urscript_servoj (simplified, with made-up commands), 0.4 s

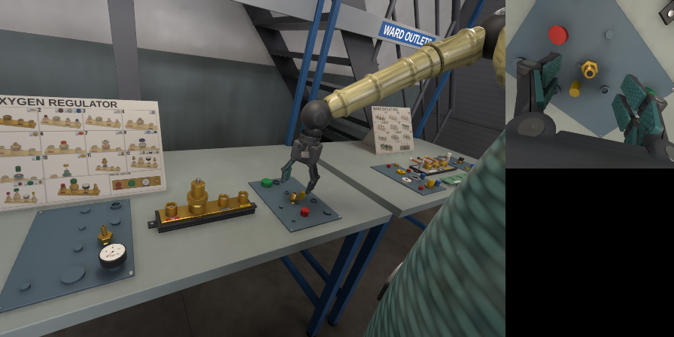R joints 137 53 25 126 -80 -55 -53, 579 -319 967, 0 1 -100, 95 30 0, 79. Torso joints 699. Camera 181 255 1334, 66 -60 -45, -61 -78 14
servoj([2.3915, 0.9216, 0.4349, 2.1997, -1.3993, -0.9664, -0.9239])
rq_move(76)
set_torso([0.699])

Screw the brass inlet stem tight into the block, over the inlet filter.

servoj([2.3828, 0.9188, 0.4316, 2.2011, -1.4087, -0.9566, -0.9169])
rq_move(151)
